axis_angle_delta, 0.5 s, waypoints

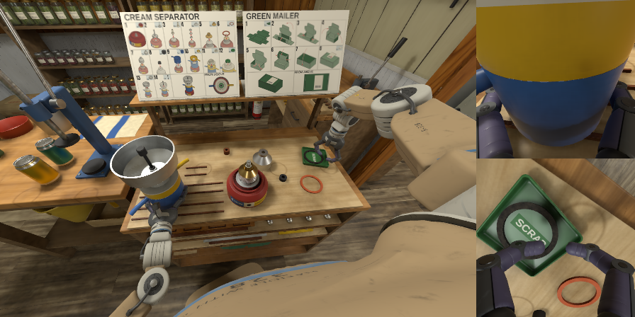R 401 -619 50, 1 -5 -100, -99 -17 0, 25, tips 0 -21 131, 0 20 131. L 506 90 52, 97 -16 -18, -16 -99 0, 126, tips 0 73 146, 0 -72 146. Base. Head -24 47. Camera 92 -35 605, 62 -28 -73, -41 -91 0

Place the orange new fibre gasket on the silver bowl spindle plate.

right position: -4.2 14.0 1.2; rotation: 0.98 0.21 -0.04 3.1; thumb: 0.0 -0.1 0.0; index: 0.0 0.0 0.0
left position: 0.0 0.0 0.1; rotation: 0.62 -0.78 -0.08 0.1; gripper: 11.4; thumb: 0.0 -4.9 0.4; index: 0.0 6.6 -0.1
base: 0.0 0.0 0.0
